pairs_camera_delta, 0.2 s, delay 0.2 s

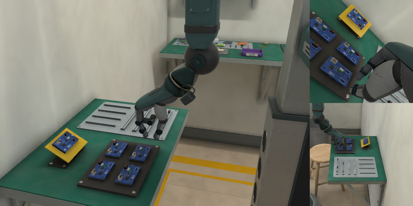R -10 78 746, 0 90 43, -95 -13 29, 4, tips 15 33 125, 15 61 126, 6 44 74. Base. Camera 427, 0 -91 -41

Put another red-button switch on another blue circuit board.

position x=+6 y=+1 z=+1 rotation rx=+0.2 ry=+0.0 rz=+0.2 grip=+1 thumb thumb_x=+0 thumb_y=-1 thumb_z=-1 index index_x=+0 index_y=+0 index_z=+0 middle middle_x=+0 middle_y=+0 middle_z=+0 | base forward=+0 left=+0 turn_left=+0.0
